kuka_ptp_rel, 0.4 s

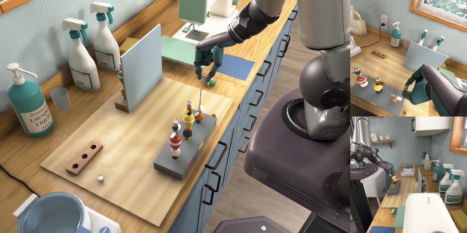R joints -25 21 -62 137 -95 -56 77, 373 -28 1086, -6 33 -94, 99 17 0, 3, tips 16 33 125, 16 58 126, 6 45 66, -10 42 59, -22 41 54. Torso joints 815. Base. Camera 11 580 1608, 43 -57 -70, -79 -61 0

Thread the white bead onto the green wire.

PTP_REL {A1 -3.10, A2 -1.87, A3 0.40, A4 2.34, A5 1.92, A6 3.07, A7 -0.35}
GRIP(0.0)
